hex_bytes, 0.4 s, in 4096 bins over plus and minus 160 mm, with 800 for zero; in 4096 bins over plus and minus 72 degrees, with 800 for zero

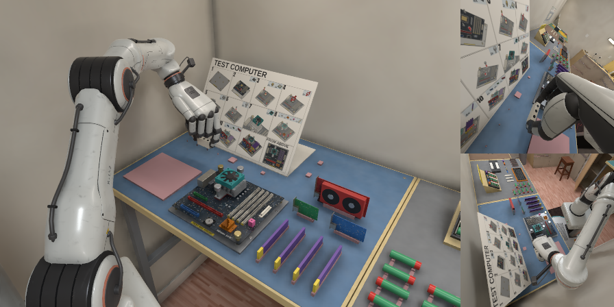R -105 573 941, 0 100 1, 78 0 -63, 29, tips 21 31 177, 21 100 178, 9 64 89, -15 60 80, -31 60 72. Base. Camera 667, -2 56 83, 100 4 0

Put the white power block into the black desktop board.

6BCC19682806803AA4E54800800800800800800800800800800800800800800800800800800
